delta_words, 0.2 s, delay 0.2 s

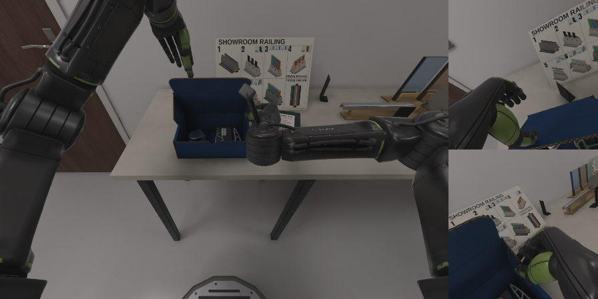R 80 295 452, -40 49 78, 84 -16 53, 0, tips 15 38 124, 22 56 125, 4 51 125, -12 49 120, -28 50 110. L -94 170 484, 16 99 7, 20 4 -98, 59, tips 14 -10 124, 21 -84 125, 4 -83 125, -12 -84 122, -27 -86 109. Base. Head 0 45. Camera 446, 0 71 71, 100 0 0

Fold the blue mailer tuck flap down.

R down 4 away 1 tipnear 1 ccw 1 close 1t497516494i499490496m500496498r500500501l500500500 L right 59 down 8 away 3 tipnear 6 cw 8 tipleft 7 open 1t500500500i500500500m500500500r500500500l500500500 B500500500
